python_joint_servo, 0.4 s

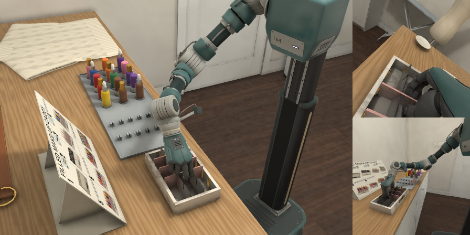R joints 42 19 -48 75 67 -63 -38, 569 33 54, -3 6 -100, 33 94 4, 15, tips 15 32 125, 24 62 125, 6 61 125, -10 40 64, -22 40 58. Torso joints 818. Base. Camera 1141 661 913, -52 -61 -60, -77 64 2
arm.servo_j([0.732, 0.334, -0.844, 1.317, 1.169, -1.106, -0.668])
arm.gripper.move(0.015)
arm.move_thumb(0.015, 0.032, 0.125)
arm.move_index(0.024, 0.062, 0.125)
arm.move_middle(0.006, 0.061, 0.125)
arm.move_ring(-0.010, 0.040, 0.064)
arm.move_little(-0.022, 0.040, 0.058)
torso.move(0.818)
base.move(0.000, 0.000, 0.000)

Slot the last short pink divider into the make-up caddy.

arm.servo_j([0.748, 0.352, -0.835, 1.371, 1.165, -1.140, -0.615])
arm.move_index(0.024, 0.061, 0.125)
arm.move_ring(-0.010, 0.040, 0.066)
arm.move_little(-0.021, 0.039, 0.060)
